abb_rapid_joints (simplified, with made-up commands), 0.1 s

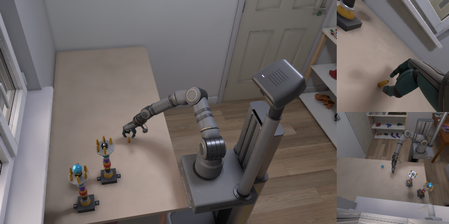R joints 90 62 44 94 -29 13 -34, 404 -372 54, 1 0 -100, 97 -22 1, 16, tips 13 19 104, 13 60 105, 5 36 62. Torso joints 573. Base. Camera 498 839 1453, -18 -69 -70, -98 20 5
MoveAbsJ [90.5,62.4,44.0,93.6,-28.5,12.8,-33.9], v10, fine, tool0;
g_MoveTo 15.8;
Set_thumb [12.6,19.4,104.2];
Set_index [13.0,59.6,105.1];
Set_middle [5.1,36.0,62.1];
Set_torso [572.7];
Set_base [0.0,0.0,0.0];

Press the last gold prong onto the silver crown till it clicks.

MoveAbsJ [88.6,66.3,42.1,91.3,-29.3,10.7,-34.6], v200, fine, tool0;
g_MoveTo 12.2;
Set_thumb [12.6,22.9,104.2];
Set_index [13.0,56.6,105.1];
Set_middle [4.8,36.2,62.0];
Set_base [0.0,0.1,0.0];
